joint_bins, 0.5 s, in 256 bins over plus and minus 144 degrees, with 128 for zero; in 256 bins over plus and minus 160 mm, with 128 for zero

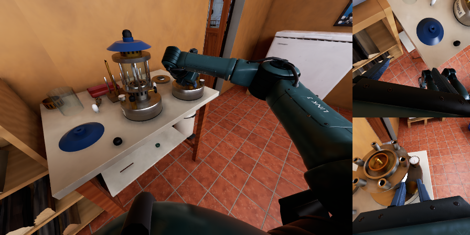R joints 98 22 -92 73 -129 101 96, 640 -225 88, 45 -56 -70, -78 -63 0, 29. L joints 142 98 -101 129 -77 102 20, 320 379 146, 41 -11 -91, -26 -97 0, 110. Torso joints 202. Base. Camera 112 -20 339, 75 -18 -64, -23 -97 0

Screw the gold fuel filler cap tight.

128 128 128 127 128 128 128 90 128 128 128 128 128 128 128 255 128 128 128 128
